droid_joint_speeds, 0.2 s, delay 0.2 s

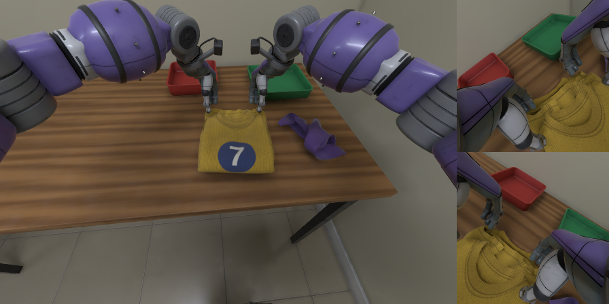R joints 112 26 -75 70 72 -74 35, 646 -87 97, -28 9 -96, 95 18 -26, 52, tips 15 14 125, 21 80 126, 4 81 126, -13 81 122. L joints 120 23 -90 69 81 -67 41, 642 53 97, -28 -8 -96, -95 17 26, 51, tips 15 -14 125, 21 -79 126, 4 -81 125, -13 -81 122. Torso joints 343. Base. Head 0 52. Camera 185 0 436, 62 0 -78, 0 -100 0

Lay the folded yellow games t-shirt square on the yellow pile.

[0.02, -0.16, 0.01, -0.35, 0.13, -0.18, -0.18, 0.59, -0.002, 0.009, -0.004, 0.000, -0.013, 0.002, 0.000, -0.023, -0.006, 0.000, -0.006, 0.000, -0.04, -0.23, 0.04, -0.47, 0.21, -0.24, -0.27, 0.59, -0.002, -0.008, -0.004, 0.000, 0.010, -0.003, 0.000, 0.022, -0.006, 0.000, 0.006, 0.000, 0.000, 0.000, 0.000, 0.00, 0.00, 0.00]
